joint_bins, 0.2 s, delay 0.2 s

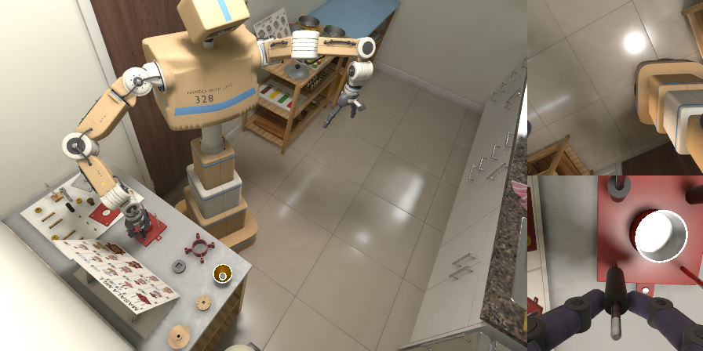R joints 35 61 -66 83 -60 -20 -14, 286 -460 101, 0 0 -100, -42 91 0, 12, tips 0 -14 146, 0 15 146. L joints 126 -13 104 91 84 34 -76, 385 414 503, 0 0 -100, 0 -100 0, 126, tips 0 75 146, 0 -74 147. Torso joints 743. Base. Camera 982 -400 1305, -48 37 -79, 50 86 10

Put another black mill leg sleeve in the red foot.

127 124 127 121 132 129 124 0 128 128 128 128 128 128 128 128 128 128 128 128 128 255 128 128 128 128 128 128 128 128 128 128
